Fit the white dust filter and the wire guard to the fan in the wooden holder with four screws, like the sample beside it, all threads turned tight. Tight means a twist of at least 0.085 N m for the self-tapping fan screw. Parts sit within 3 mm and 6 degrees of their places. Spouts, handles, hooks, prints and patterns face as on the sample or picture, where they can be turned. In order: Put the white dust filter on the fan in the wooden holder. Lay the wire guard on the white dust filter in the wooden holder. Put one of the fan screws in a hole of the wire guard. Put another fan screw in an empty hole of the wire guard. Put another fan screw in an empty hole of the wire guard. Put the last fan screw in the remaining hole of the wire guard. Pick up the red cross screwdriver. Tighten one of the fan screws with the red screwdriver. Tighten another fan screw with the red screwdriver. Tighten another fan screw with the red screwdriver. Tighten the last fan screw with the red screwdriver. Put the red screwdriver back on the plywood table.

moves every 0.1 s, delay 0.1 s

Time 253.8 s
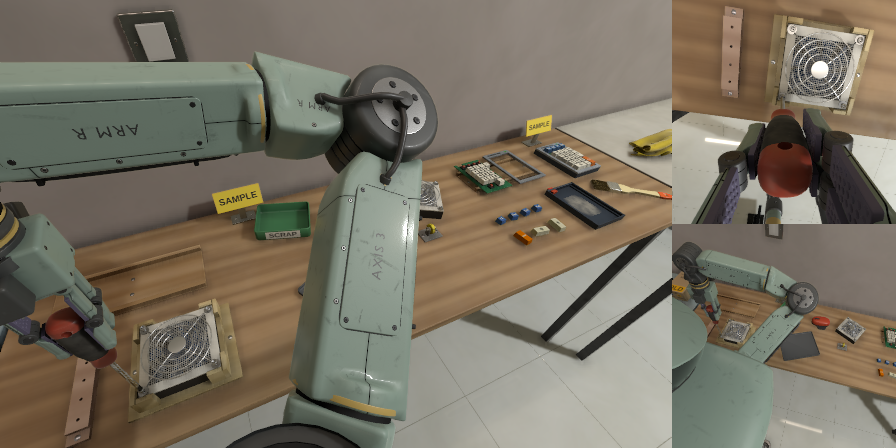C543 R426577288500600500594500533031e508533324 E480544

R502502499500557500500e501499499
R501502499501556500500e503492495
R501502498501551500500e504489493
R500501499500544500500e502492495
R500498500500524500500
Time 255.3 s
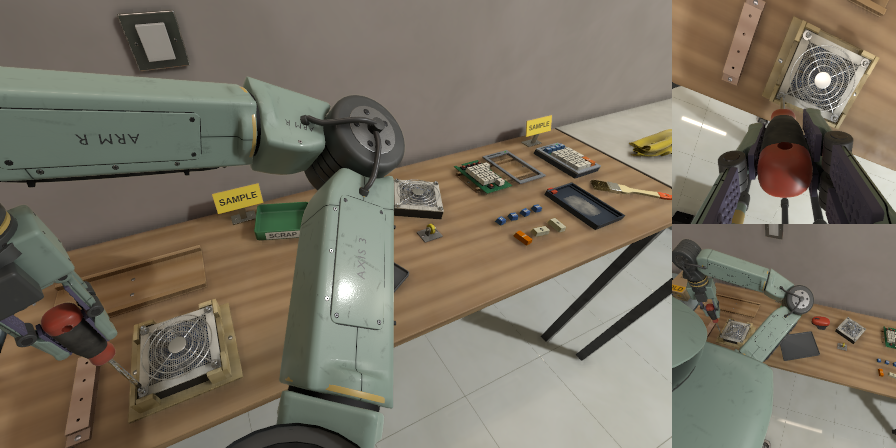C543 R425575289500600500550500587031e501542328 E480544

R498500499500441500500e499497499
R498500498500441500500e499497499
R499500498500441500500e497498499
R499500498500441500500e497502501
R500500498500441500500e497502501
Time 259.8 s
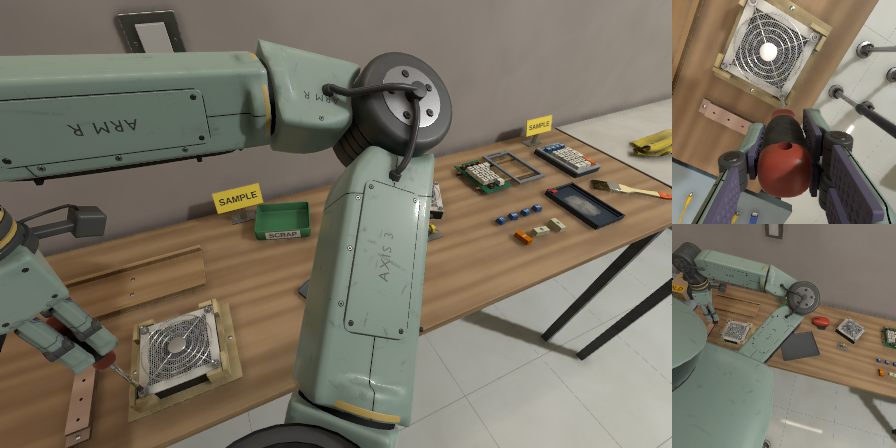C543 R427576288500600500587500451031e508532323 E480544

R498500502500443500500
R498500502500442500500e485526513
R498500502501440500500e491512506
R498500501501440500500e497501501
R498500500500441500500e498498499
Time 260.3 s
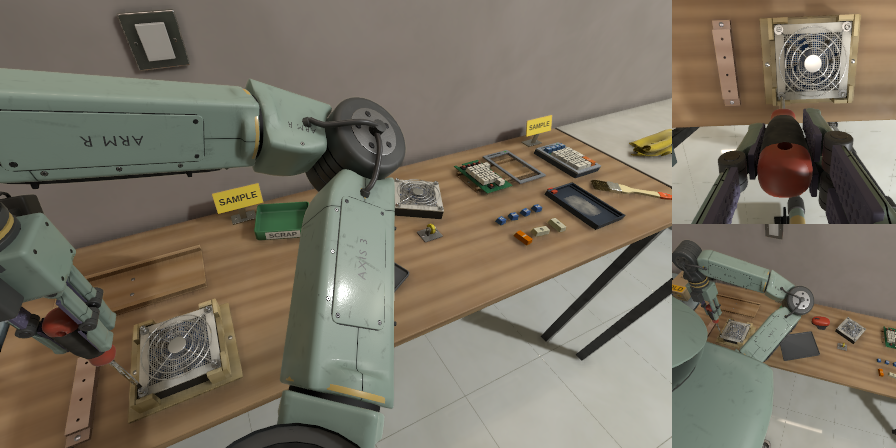C543 R426576289500600501583500556031e502543329 E480544

R498500500500442500500e498498499
R498500499500442500500e498496498
R498499499500440500500e500497499
R498499498500441500500e499497499
R498500498500441500500e499497499
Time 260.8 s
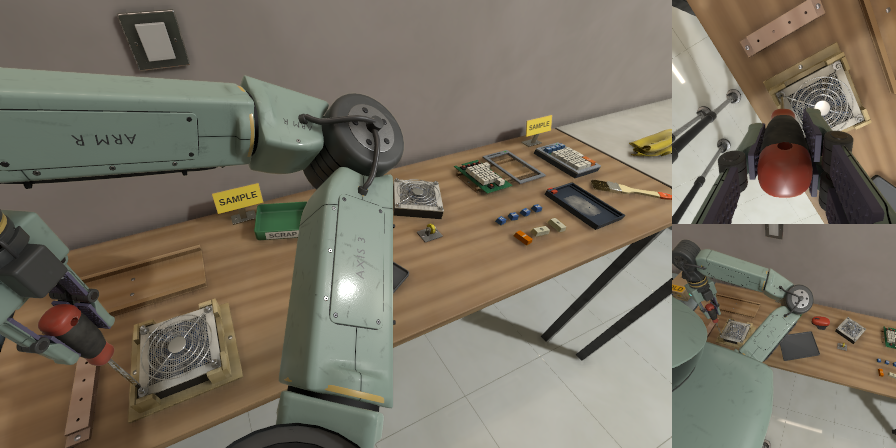C543 R425576288500600500485500599031e501541328 E480544

R499500498500441499500e496501501
R500500498500442500500e496503501
R500500498500441500500e499500500
R501500498500441500500e501498499
R502500498500440500500e502496498
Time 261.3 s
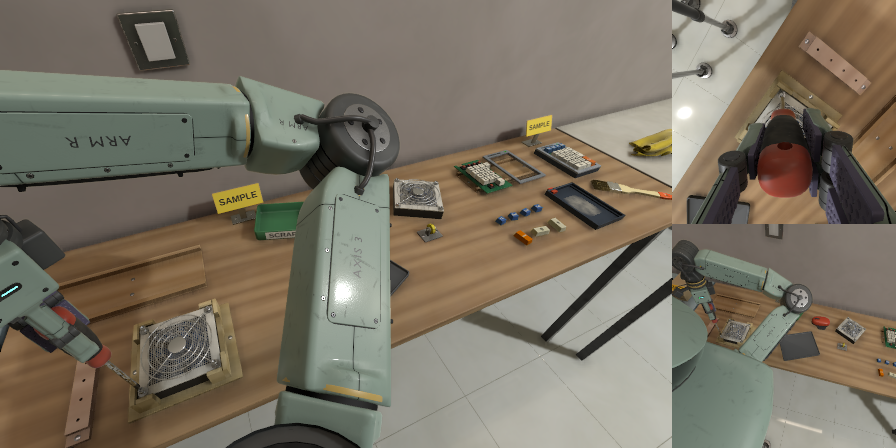C543 R425576287500600500404500529031e500541328 E480544

R502500498500442500500e499501500
R502499498500441499500e498504502
R502500499500441499500e499502501
R502499500500445500500e503498499
R502499500500453500500e504498499
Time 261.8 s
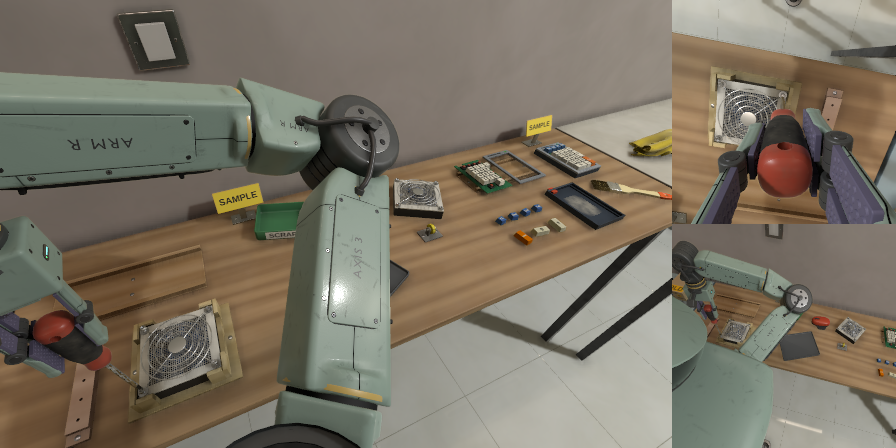C543 R426576286500600500430500429031e501542328 E480544

R501500500500471500500e502498499
hold
hold
hold
R500504500500505500500
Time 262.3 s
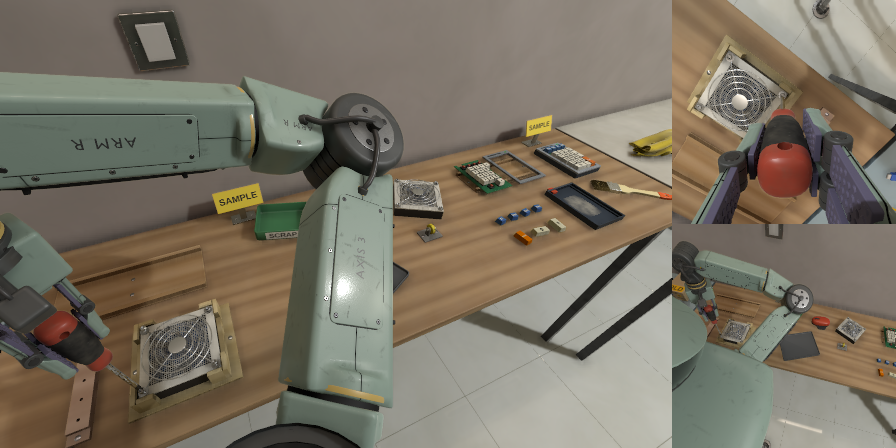C543 R426576286500600500450500414031e501541328 E480544

R500507500500513500500
R499505500500531500500
R498502500500549500500
R498502500500557500500e508479489
R498502501500558500500e502494496
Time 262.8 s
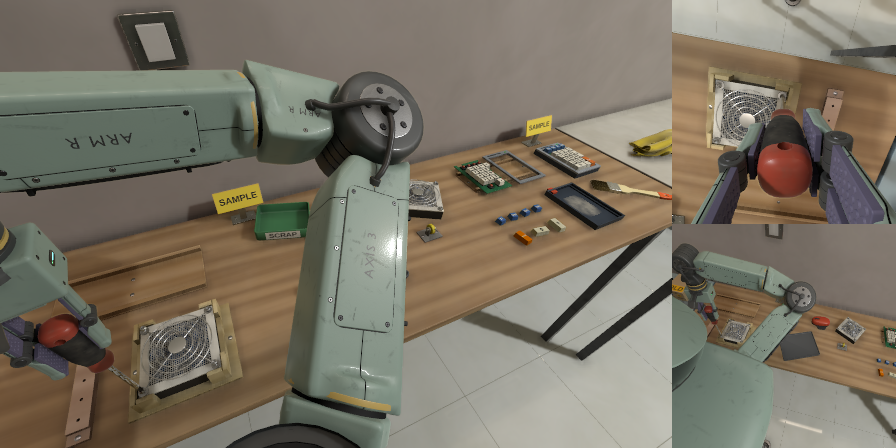C543 R425578286500600500406500465031e505533324 E480544

R498502502500558500500e498502501
R498502502500559500500e498503502
R499502502501558500500e500501501
R500502502501559501500e501502500
R500502503500559501500e503500499
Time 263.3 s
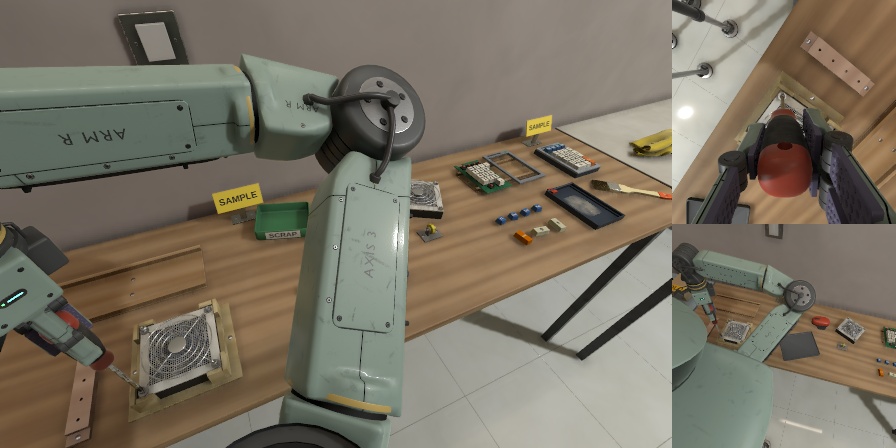C543 R425578287500600500427500568031e505533324 E480544

R500502503500559500500e503498499
R501502503500558500500e500501500
R502502502501559500500e501504502
R502502502501560500500e504497498
R502502501500559500500e504496497
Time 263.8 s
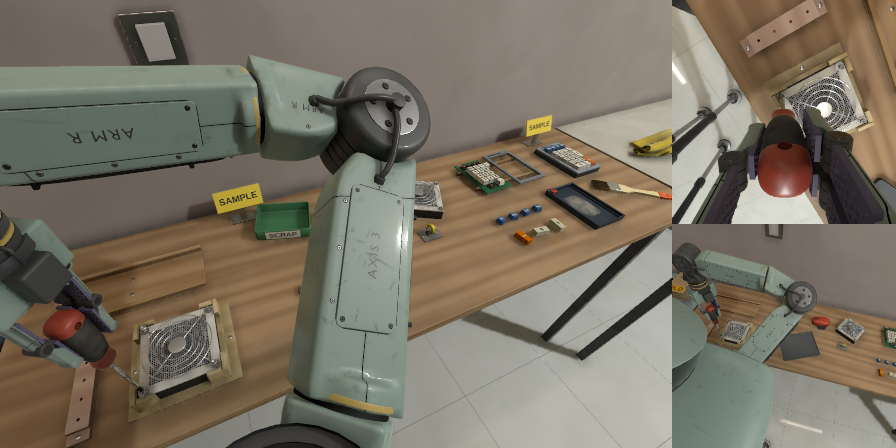C543 R425578288500600500530500595031e507533324 E480544

R502502501500559500500e502499499
R502502500500559500500e501502501
R502502500500559500500e502499499
R502502499500558500500e503498498
R502502499500558500500e502498498
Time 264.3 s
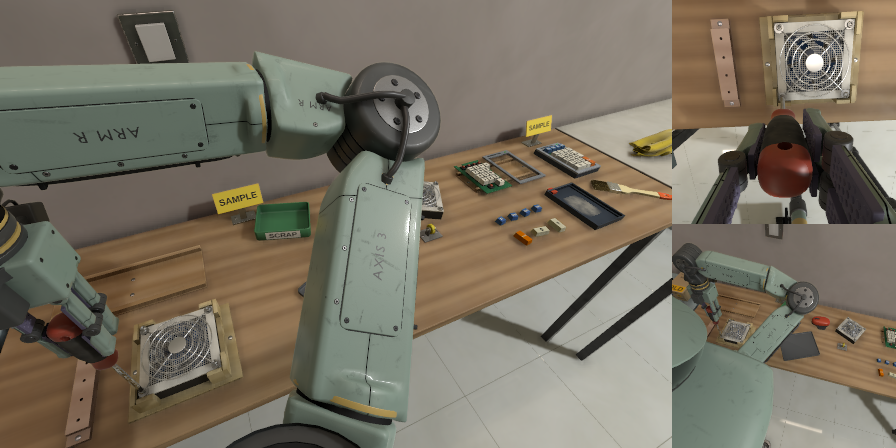C543 R426578288500600500599500514031e509532323 E480544

R502502498500558500500e501498498
R501502498500552500500e501496497
R501501498500545499500e500496498
R500497499500523499500
R500493500500499500500
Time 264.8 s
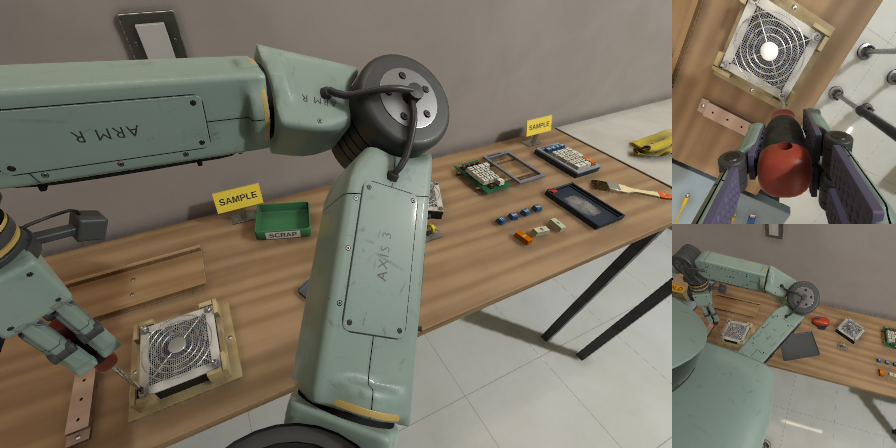C543 R427578287500600500576500436031e509530322 E480544

R500494501500472500500e490518511
R499498502500451500500e487526516
R498500503500443499500
R499499502500441499500e484524512
R498500501500440500500e490516507
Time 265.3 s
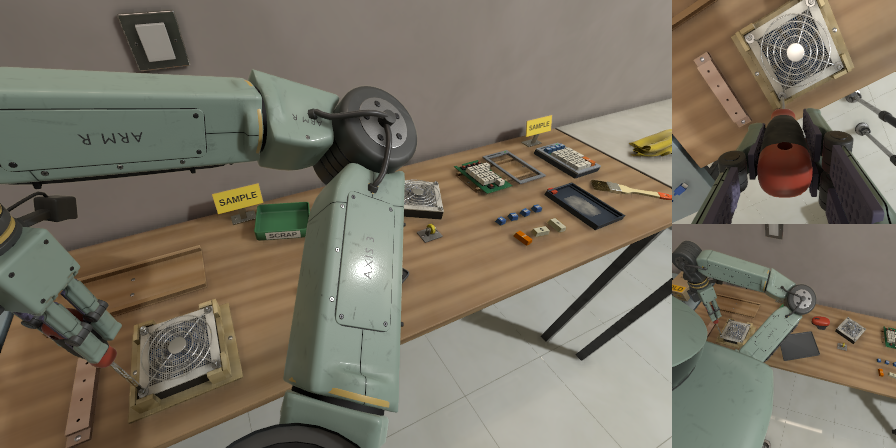C543 R426576288500600500599500515031e503542328 E480544

R498500501500441500500e496504502
R498499500500442500500e498497499
R498500500500441500500e500495498
R497500500500442500500e500495498
R498500499500440500500e499497499
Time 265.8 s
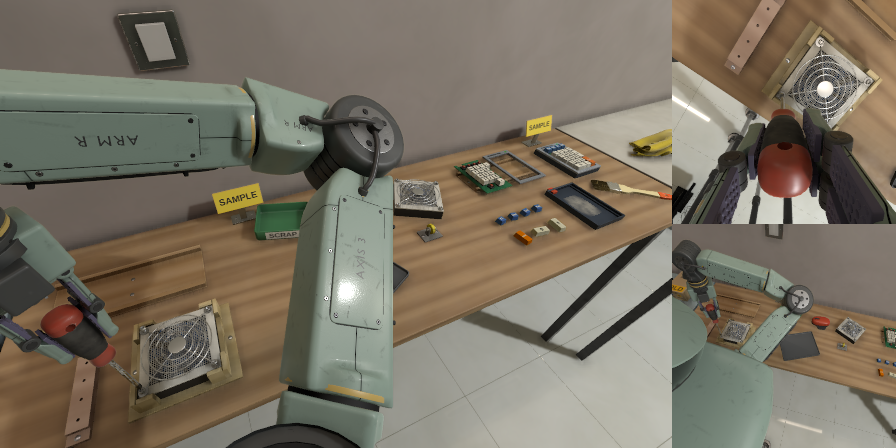C543 R425576288500600500530500595031e501541328 E480544

R498500498500441500500e499497499
R499500498500440500500e500499500
R499500498500441500500e497502501
R500500497500441500500e497502501
R500500497500441500500e500499500
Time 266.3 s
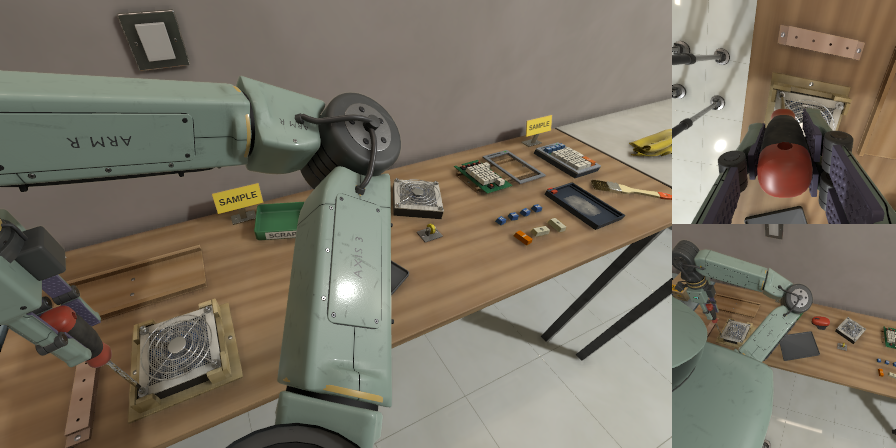C543 R424576287500600501427500568031e500541328 E480544

R501499498500442500500e501498499
R501499498500440499500e498502501
R501500498500440499500e497504502
R502500499500441500500e501501500
R502500499500442500500e504497499
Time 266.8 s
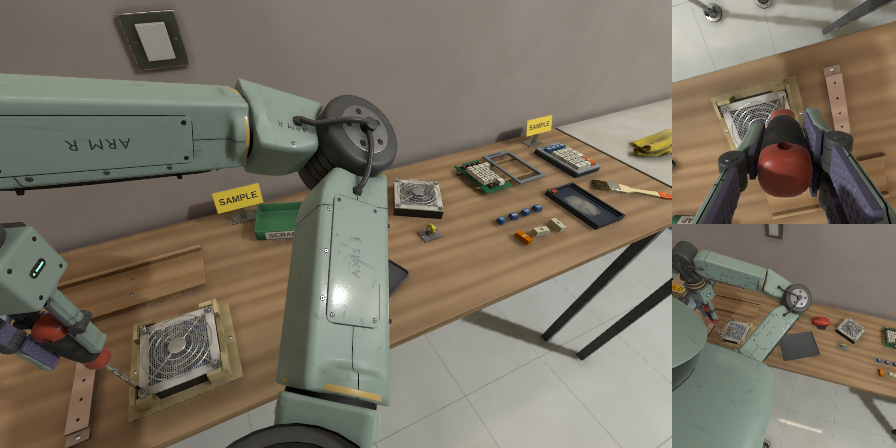C543 R425576286500600500407500464031e500542329 E480544

R502499499500445500500e504496498
R502499500500453499500e501500500
R502500501500472500500
R500500500500490500500
hold
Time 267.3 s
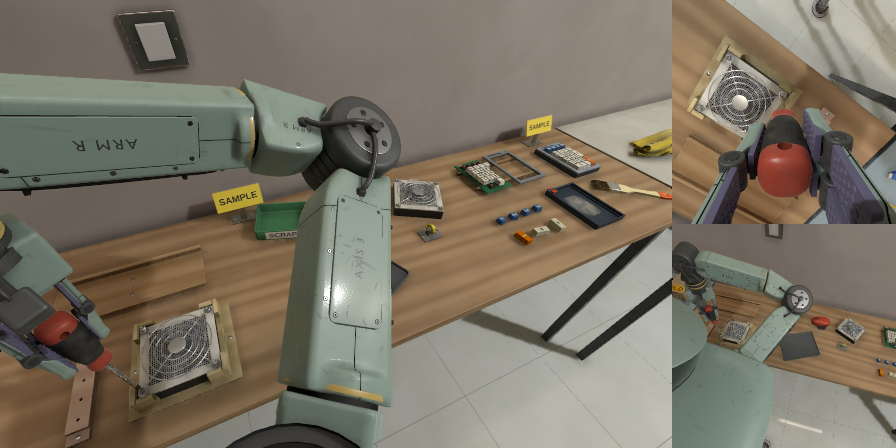C543 R426576286500600500450500413031e500543329 E480544

hold
R500504500500505500500
R500508500500513500500
R499506500500531500500
R499502500500549501500e516470485
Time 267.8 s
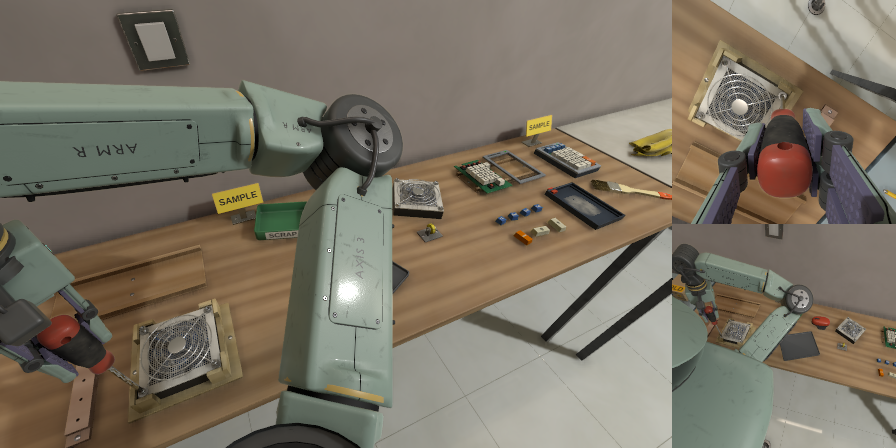C543 R426578286500600500430500428031e502539327 E480544

R498501501500557501500e512476487
R498501502500559500500e503491495
R498501502500558500500e499499500
R499501502500559500500e500500500
R499501502501560500500e500500500
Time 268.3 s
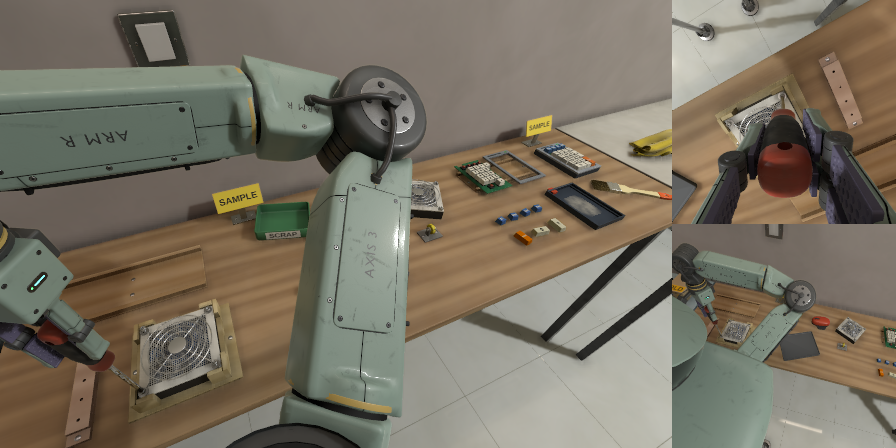C543 R425578287500600500404500529031e505533324 E480544

R500501503501560500500e500502501
R500501503500560500500e501502501
R501501503500559500500e502500500
R501501502501558500500e502500500
R502501502501560500500e502500499
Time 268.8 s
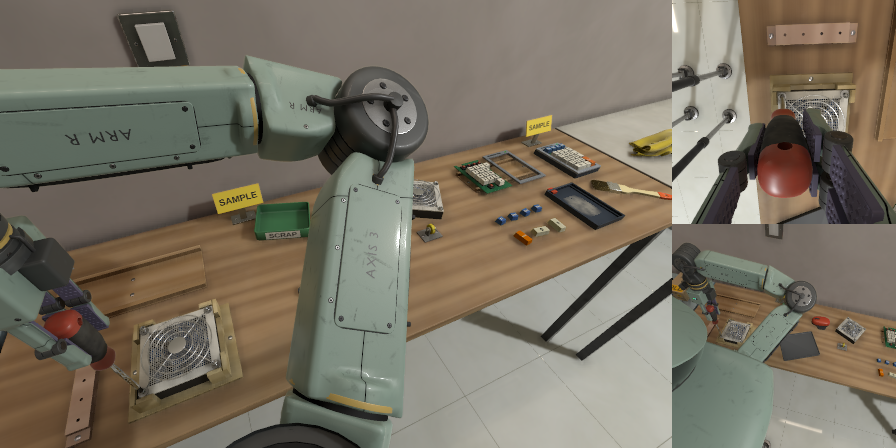C543 R425578288500600500486500599031e506533324 E480544

R502501502501558500500e503498498
R502501502501558500500e503497498
R502501501501559500500e502499499
R502501500500559500500e501501500
R503501500500559500500e503496497
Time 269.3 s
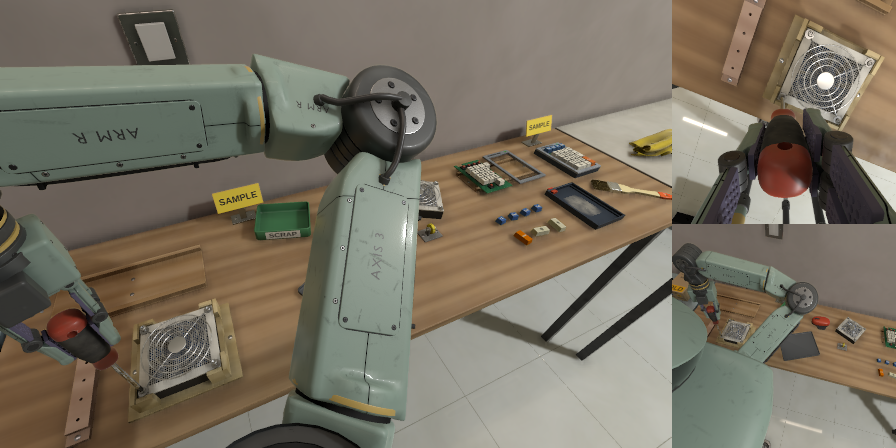C543 R426578288499600500584500555031e508533324 E480544

R502501499500558500500e502494496
R502501499500558499500e501497498
R501501498500557499500e498500501
R501501498500554500500e502493496
R501501498500544500500e503489493
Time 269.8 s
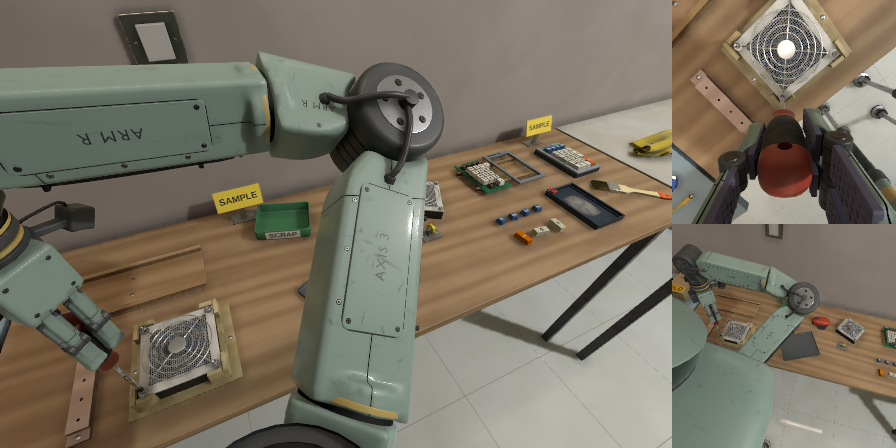C543 R427578287499600500588501452031e509531322 E480544

R500497499500523499500
R500493500500499499500e496502502
R500494501500472499500e490518512
R500497502500451500500e485531518
R498500502500443500500
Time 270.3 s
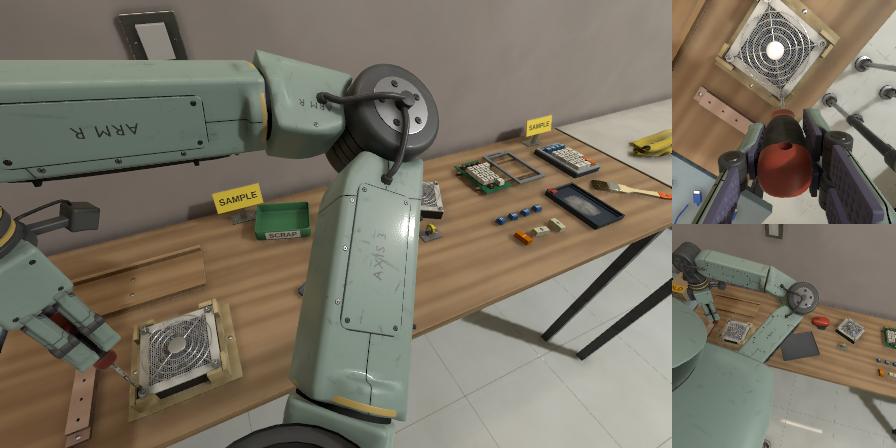C543 R427576288500600500595500470031e506536325 E480544

R498500502500441500500e485526513
R498500501501442500500e495506503
R498500501501442500500e497500500
R498499500500440500500e496502501
R497499500500441499500e497500501
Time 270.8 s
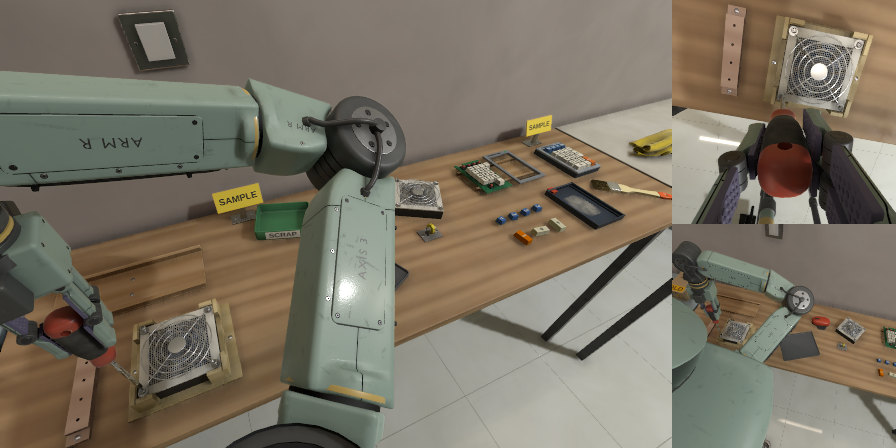C543 R426576288500600501568500573031e502543329 E480544

R497500500500441500500e499497499
R498500499500441500500e500496498
R499500498500441500500e500495498
R499500498500442500500e500497499
R499500498500441500500e497502501
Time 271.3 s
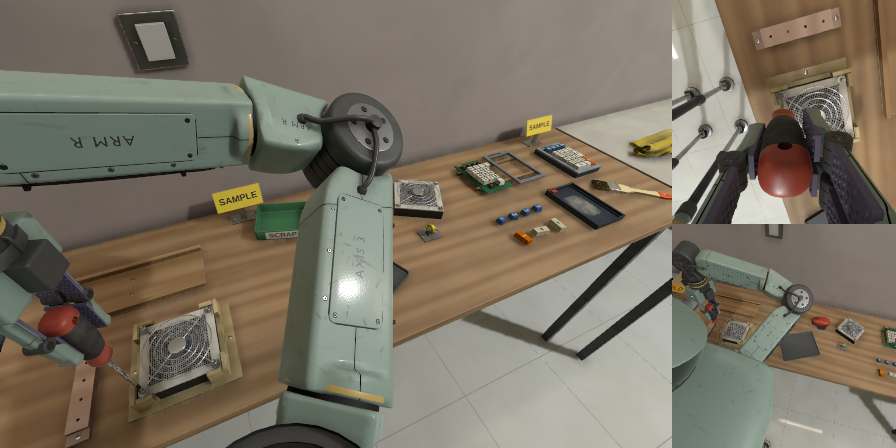C543 R425576288500600501464499593031e501541328 E480544

R500500498500441499500e496502501
R500500498500441499500e498499500
R501499497500441500500e501497499
R501499497500441500500e499500500
R501500498500442500500e499503501
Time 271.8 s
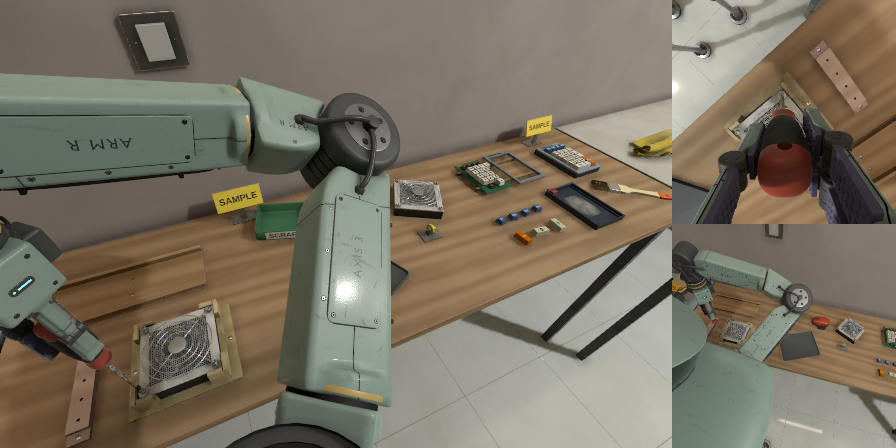C543 R425576286500600501400500507031e500542328 E480544

R502500499500442499500e500502501
R503499500500442499500e502500500
R502500500500446500500e504497498
R501500500500452500500e504497499
R501500500500471500500
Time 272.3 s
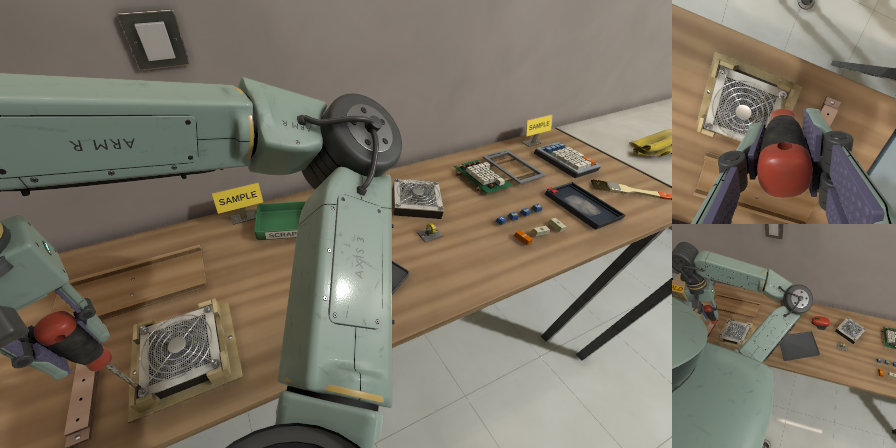C543 R426576286500600501443500418031e501541328 E480544

Re501500500
R500500500500499500500
hold
hold
R500504499500505500500
